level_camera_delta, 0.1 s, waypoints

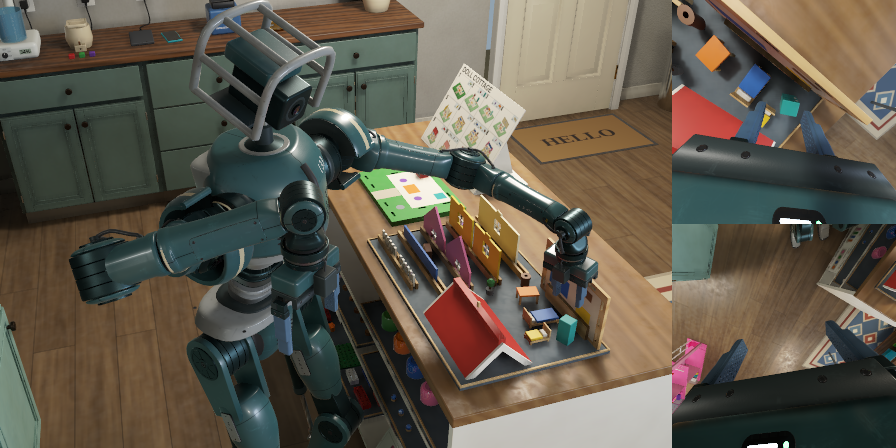R -59 754 898, 0 100 0, 56 0 83, 110. L 505 1082 1369, 12 99 11, 67 0 -75, 50. Base. Camera 1213, -1 54 84, 100 2 0

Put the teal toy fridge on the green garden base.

R500500500 L505524487500499499500 B500500500
